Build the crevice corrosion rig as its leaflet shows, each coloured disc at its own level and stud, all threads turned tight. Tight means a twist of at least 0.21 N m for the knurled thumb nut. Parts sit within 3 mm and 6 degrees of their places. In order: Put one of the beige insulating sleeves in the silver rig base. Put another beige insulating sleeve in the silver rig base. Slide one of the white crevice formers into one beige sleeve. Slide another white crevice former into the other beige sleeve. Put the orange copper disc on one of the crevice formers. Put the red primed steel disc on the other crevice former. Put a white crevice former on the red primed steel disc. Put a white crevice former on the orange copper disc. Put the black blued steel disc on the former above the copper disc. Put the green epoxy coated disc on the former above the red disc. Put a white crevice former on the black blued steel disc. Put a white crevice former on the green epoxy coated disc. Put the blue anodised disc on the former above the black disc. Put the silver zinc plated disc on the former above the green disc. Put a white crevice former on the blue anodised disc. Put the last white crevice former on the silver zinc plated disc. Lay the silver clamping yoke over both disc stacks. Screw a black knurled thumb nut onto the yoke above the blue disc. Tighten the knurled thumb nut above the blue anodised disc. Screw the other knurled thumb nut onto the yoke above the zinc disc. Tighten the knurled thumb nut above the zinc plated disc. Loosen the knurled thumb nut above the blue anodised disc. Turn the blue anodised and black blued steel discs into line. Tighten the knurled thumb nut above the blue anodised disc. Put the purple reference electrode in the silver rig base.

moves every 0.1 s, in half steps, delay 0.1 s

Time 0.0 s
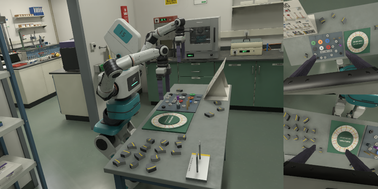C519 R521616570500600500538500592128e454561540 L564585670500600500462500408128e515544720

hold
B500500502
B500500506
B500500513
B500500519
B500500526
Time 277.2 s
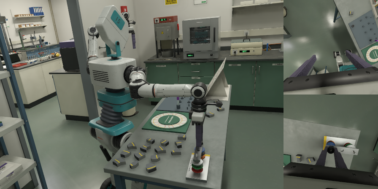C519 R551650485499600501457500410028e485586517 L464564749500600500572500431128e400523721

R506498500498530499500e497506501
R506498500498524499500
R504498499498522499500
R504498499496522499500
R504498499496524499500
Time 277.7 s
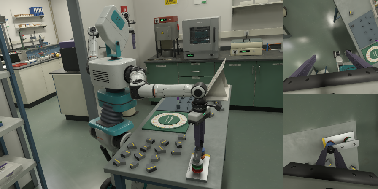C519 R551650485499600501431500428028e484586517 L464564749500600500572500431128e400523721

R504498499498524499500
R504498499498522499500
R504498499498522499500
R504498499498522499500
R504498499498522499500
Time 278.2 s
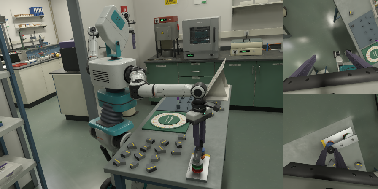C519 R551650485499600501419500442028e484586517 L464564749500600500572500431128e400523721

R504498499498522499500
R504498499498514499500
hold
hold
R504498499498524499500
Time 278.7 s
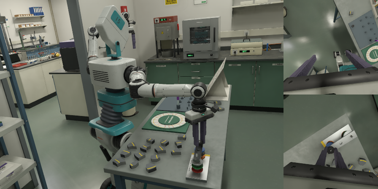C519 R551650485499600501412500453028e484586517 L464564749500600500572500431128e400523721

R504498499498546499500e500504500
R504498499498554499500
R504498499498556499500
R504498499497556501500
R504498499497552501500
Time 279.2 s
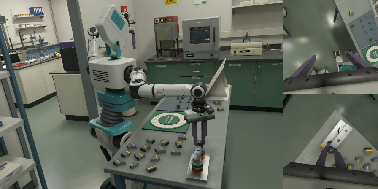C519 R551650485499600501400499493028e484586517 L464564749500600500572500431128e399522721

R504498499500532500500e502504501
R503498499500512500500
hold
hold
R504498499500524500500
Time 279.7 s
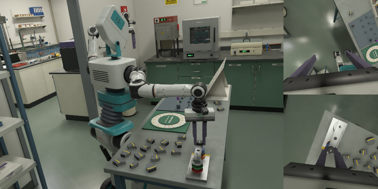C519 R551650485499600500401499512028e484586517 L464564749500600500572500431128e399522721

R503498499500542500500
R503498499500530500500
hold
hold
R503498499500524500500
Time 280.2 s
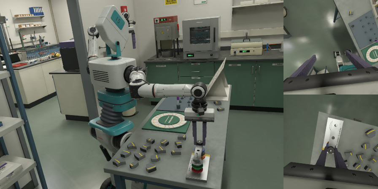C519 R551650485499600501405499530028e484586517 L464564749500600500572500431128e399522721

R503498499498542499500
R503498499499532502500
hold
hold
R503498499500522500500e504506499
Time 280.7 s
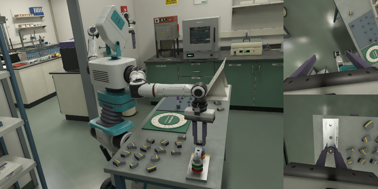C519 R551650485499600501413499549028e485585517 L464564749500600500572500431128e399522721

R503498499498540499500
R503498499498530499500
R503498499500512500500
hold
hold
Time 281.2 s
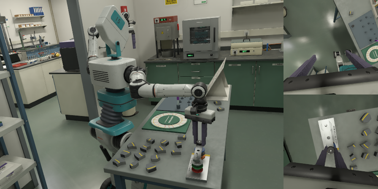C519 R551650485499600500423499564028e485586517 L464564749500600500572500431128e400523721

R503498499500456500500
R503498499500408500500e497502501
R503498499501388498500
R503498499503386499500
R503498499503386499500e500504500
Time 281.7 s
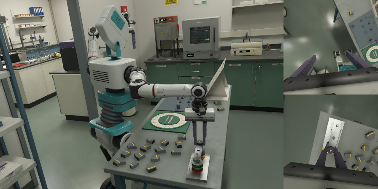C519 R551650485499600500400499504028e484585517 L464564749500600500572500431128e400523721

R504498499501386498500
R504498499501386498500
R504498499503386499500e502504501
R504498499503386499500
R504498499503386499500
